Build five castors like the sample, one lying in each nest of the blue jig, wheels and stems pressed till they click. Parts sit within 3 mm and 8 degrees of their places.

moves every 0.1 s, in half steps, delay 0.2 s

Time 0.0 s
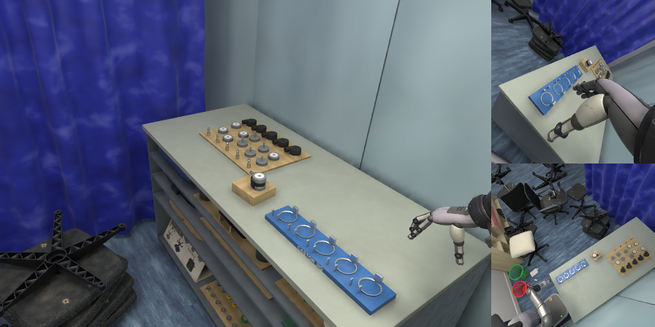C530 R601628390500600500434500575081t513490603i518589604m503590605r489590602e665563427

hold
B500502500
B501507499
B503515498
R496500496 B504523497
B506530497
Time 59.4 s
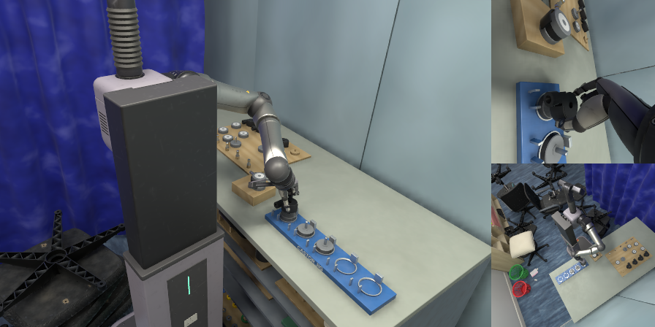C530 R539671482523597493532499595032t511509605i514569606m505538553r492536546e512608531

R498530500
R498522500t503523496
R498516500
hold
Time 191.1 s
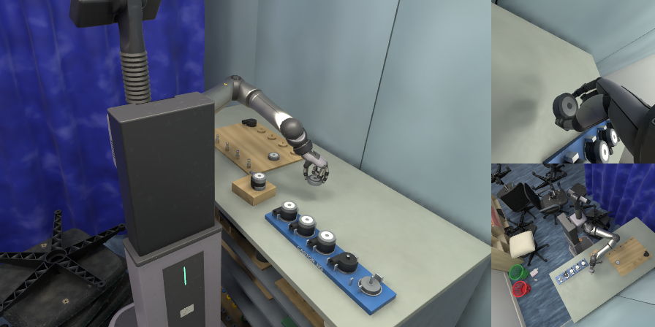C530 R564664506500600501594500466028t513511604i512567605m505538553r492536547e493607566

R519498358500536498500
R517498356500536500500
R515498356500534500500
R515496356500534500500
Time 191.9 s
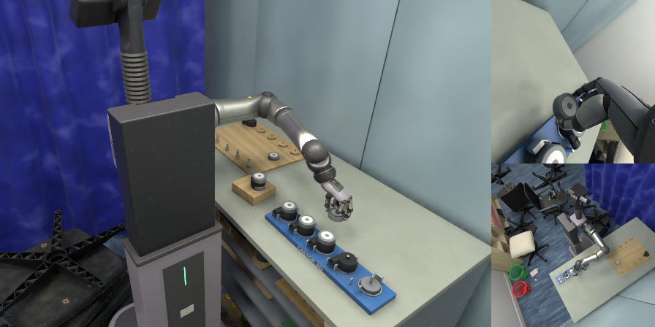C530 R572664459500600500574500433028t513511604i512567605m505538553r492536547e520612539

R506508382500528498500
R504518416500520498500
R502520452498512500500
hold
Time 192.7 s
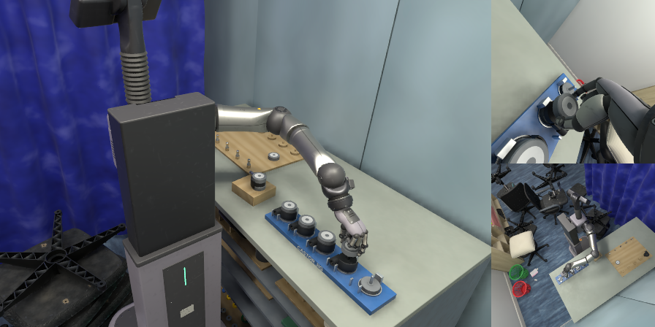C530 R574667431501600499556499417028t513511604i512567605m505538553r492536547e528615516

R498498500
R496502498
R494508496500500498500
R492518496
R494526496
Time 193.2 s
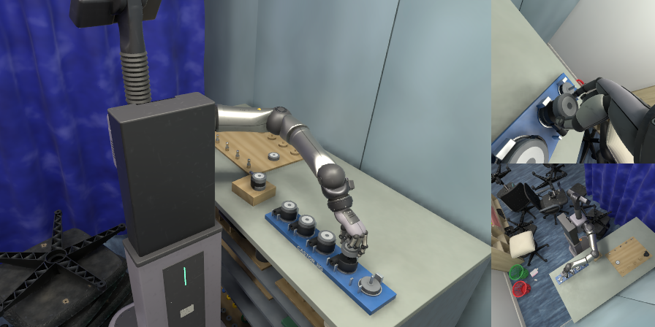C530 R574668430501600499556499417028t513511604i512567605m505538553r492536547e528615516

R494526498
R496520500
hold
R498504500
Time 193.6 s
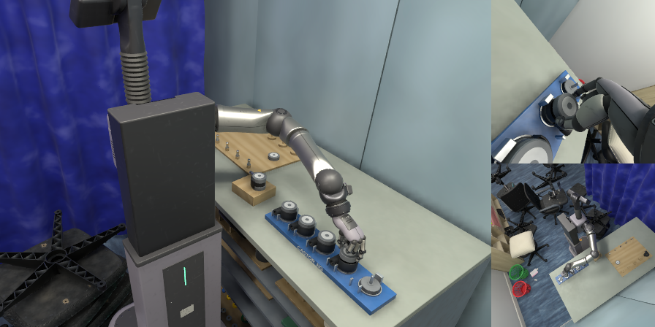C530 R574672430501600499556499417028t513511604i512567605m505538553r492536547e528616515

hold
hold
hold
hold
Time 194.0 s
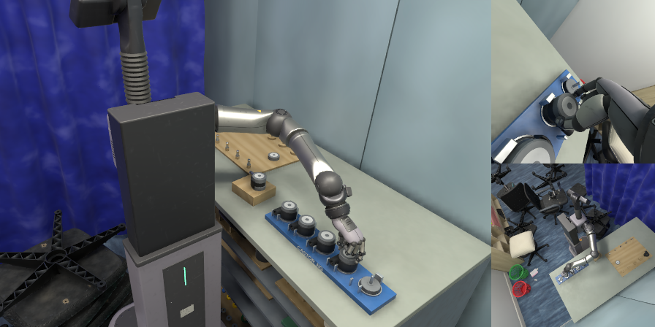C530 R574673430501600499556499417029t513511604i512567605m505538553r492536547e528616515

hold
R496498502
hold
R496500504
hold
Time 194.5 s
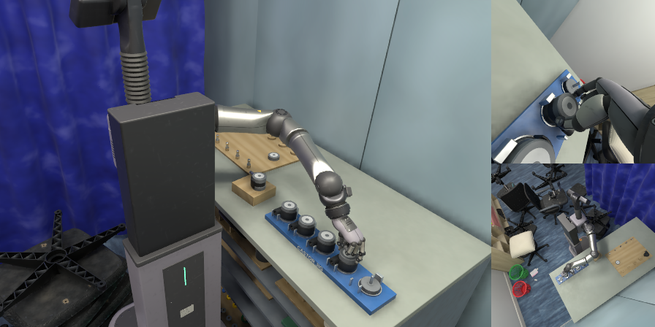C530 R574673430501600499556499417029t513511604i512567605m505538553r492536547e528616515

hold
hold
Rt500513498i502486498
R496500500t500505500i501495500
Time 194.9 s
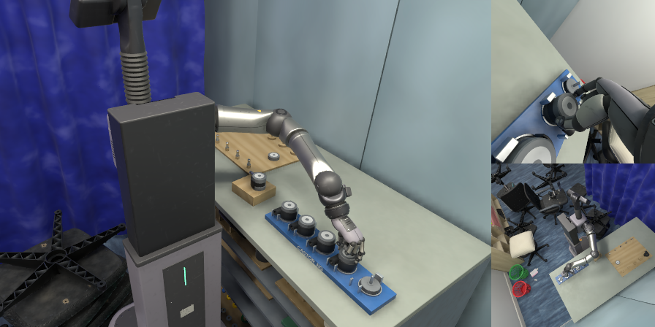C530 R573673430502600499556499417028t513512604i512568605m505538553r492536547e528616515

R496498500t500499500i500501500
R496494500t500498500i499502500
R498476500t500497500i499503500
R498458506500498500500t500499500i500501500
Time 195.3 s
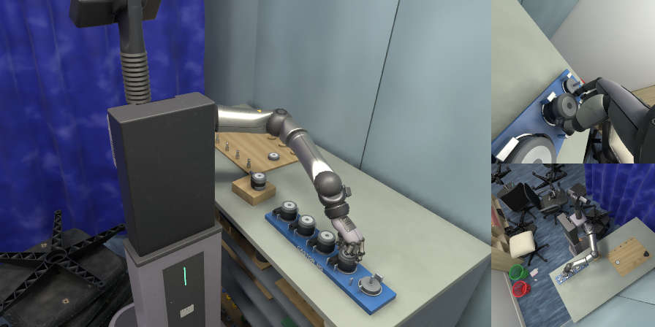C530 R573673430501600499556499417031t513510605i513569605m505538553r492536547e528616515

R492448538500486502500t500494500i500505500m500500501r500500501
R486450578498472504500t500491500i500508500m500499504r500499504
R480464614496460506500t500492500i500507500m500499506r500498505
R476478632494454506500m500499506r500498506
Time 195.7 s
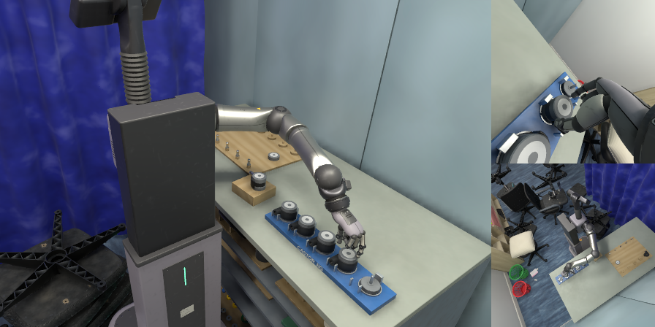C530 R573668433501600500559499419036t513506605i512573605m505538553r492536547e528615517

R475490640494452506500i501501500m500500505
R475496642492452506500m500500504r500500503
R475498644492450506500r500500502
R473498644492450506500
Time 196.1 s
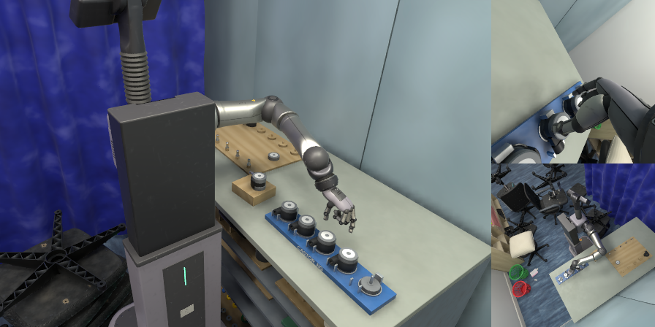C530 R569664454498600496577499437045t513500605i512578606m505536560r492534554e523612534

R473498644494450504500e424486596
R473498644494452504500e416484590
R473498644492452504500e410482584
R471498644492452502500
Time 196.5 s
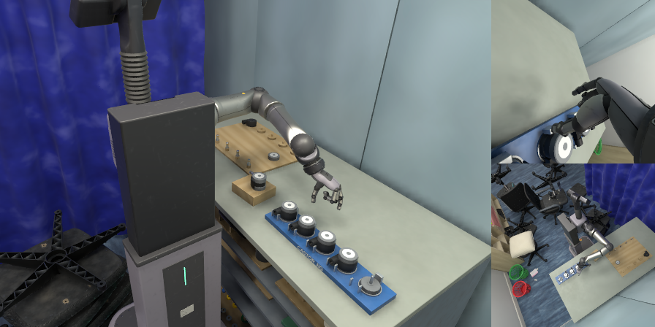C530 R565664477498600491592499461045t513500605i513578606m505536562r492534555e512611551

R471498644492452502500
R469498642492452502500
R469498642492450502500
R469498642492450500500
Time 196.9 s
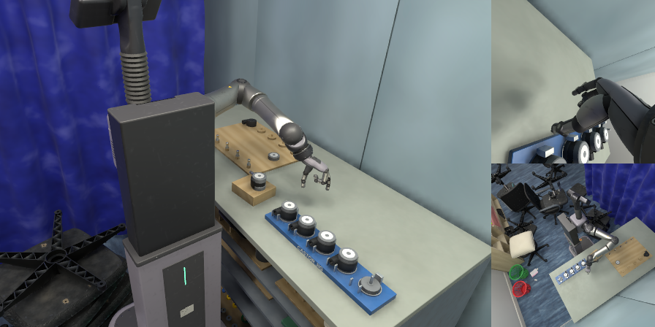C530 R561664500499599485599499487045t513500605i513578606m505536562r492534555e496608565

R467498642492450500500
R465500642492452500500
R465498640492452498500
R466498632492454498500
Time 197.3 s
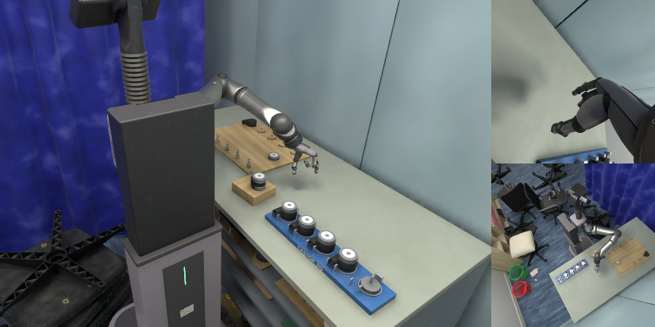C530 R556664523504598481599499515045t513500605i513578606m505536562r492534555e479607573

R474498596494466498500
hold
hold
hold
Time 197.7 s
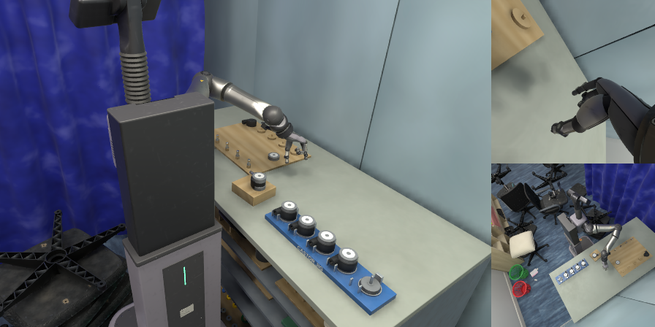C530 R551664543510597478593499537045t513500605i513578606m505536562r492534555e463606575

hold
R498498500
R492498524500492500500e488508500
R482498564498478498500
R470500604494462496500
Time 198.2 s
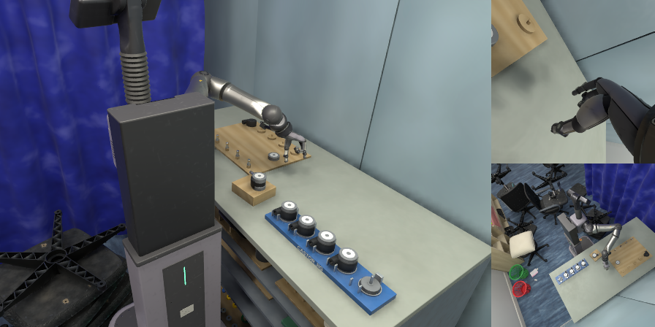C530 R551664544510597478592499539045t513500605i513578606m505536562r492534555e461606575

R464500628492454496500
R461500636492452496500e430508496
R459498638494452494500
R457498638494452494500
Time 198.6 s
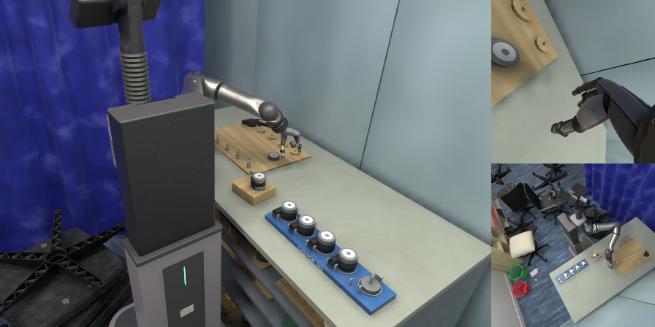C530 R547664558515596477584499554045t513500605i513578606m505536562r492534555e453607575

R457498638494450494500
R457498638494450494500e464514494
R457498636496450492500
R454500634496452492500
